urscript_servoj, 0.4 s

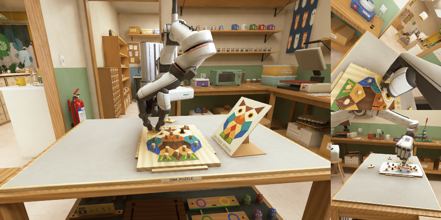R joints 21 60 50 -71 110 76, 639 -362 916, -13 5 -99, -62 -79 4, 0, tips 21 50 176, 23 79 178, 9 63 92, -14 60 82, -31 58 74. Torso joints 545. Base. Camera 1107 -564 1119, -85 45 -27, 48 88 -1
servoj([0.3634, 1.0452, 0.8786, -1.2313, 1.9241, 1.3178])
rq_move(255)
set_thumb([0.021, 0.050, 0.176])
set_index([0.023, 0.079, 0.178])
set_middle([0.009, 0.063, 0.092])
set_ring([-0.014, 0.060, 0.082])
set_little([-0.031, 0.058, 0.074])
set_torso([0.545])
set_base([0.000, 0.000, 0.0000])

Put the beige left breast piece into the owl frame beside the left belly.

servoj([0.3119, 1.1017, 0.8156, -1.2301, 1.9136, 1.2801])
set_thumb([0.021, 0.056, 0.175])
set_index([0.024, 0.074, 0.176])
set_middle([0.009, 0.062, 0.092])
set_ring([-0.014, 0.061, 0.081])
set_little([-0.030, 0.058, 0.074])
set_base([0.000, 0.000, 0.0002])
